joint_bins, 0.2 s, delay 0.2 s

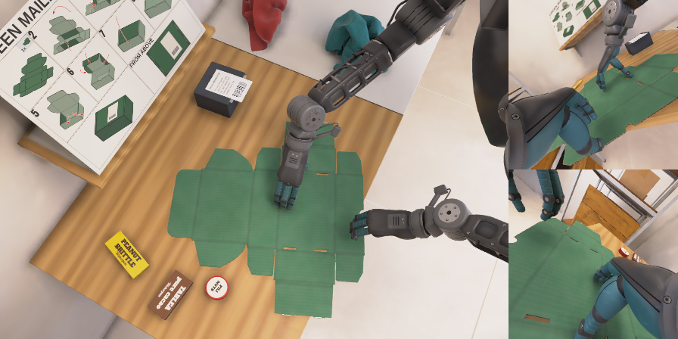R joints 13 9 -51 76 44 -48 -48, 371 74 15, 1 2 -100, 15 99 3, 96, tips 15 -13 123, 21 106 124, 5 105 125, -13 107 122. L joints -56 20 -24 114 97 33 -84, 177 173 53, 28 1 -96, -96 -8 -28, 37, tips 15 -21 124, 21 -73 126, 4 -73 125, -12 -74 122. Torso joints 551. Base. Camera 346 551 1138, 11 -41 -91, -98 -18 -4

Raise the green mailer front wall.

128 128 128 128 128 128 128 255 128 128 128 128 128 128 127 129 128 128 128 128 130 128 127 125 124 130 134 99 128 128 128 128 128 128 128 128 128 128 128 128 128 128 128 128
